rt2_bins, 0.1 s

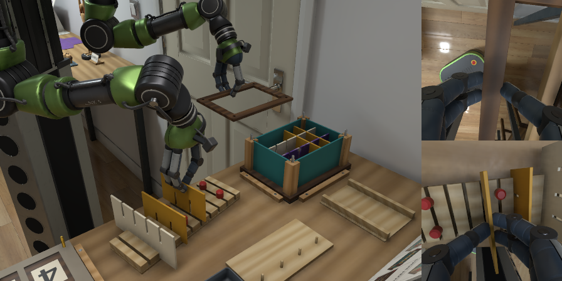R 403 -191 100, -6 -14 -99, -41 -90 16, 0, tips 0 -9 144, 12 7 146, -12 7 146. L 396 228 143, 0 0 -100, 81 -58 0, 17, tips 0 18 145, 12 -16 146, -12 -16 146. Base. Camera 658 -795 566, -26 83 -49, 96 29 -2

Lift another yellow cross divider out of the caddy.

0 128 128 127 129 127 127 255 128 128 128 128 128 128 128 128 128 128 128 128 128 128 128 251 128 128 128 128 128 128 128 128 128 128 128 128
